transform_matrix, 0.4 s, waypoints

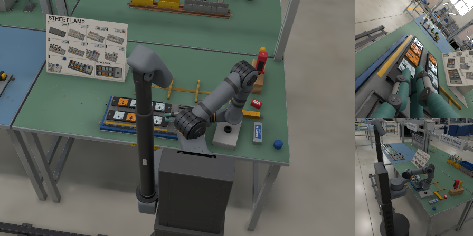R 383 165 85, 0 97 -24, 0 24 97, 11. Base. Camera -782 -2 1453, 65 7 -76, 14 -99 3
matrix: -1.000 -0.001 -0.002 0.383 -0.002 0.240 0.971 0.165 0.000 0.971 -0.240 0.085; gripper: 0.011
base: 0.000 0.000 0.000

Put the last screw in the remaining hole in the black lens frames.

matrix: -1.000 -0.001 -0.002 0.383 -0.002 0.240 0.971 0.164 0.000 0.971 -0.240 0.081; gripper: 0.008
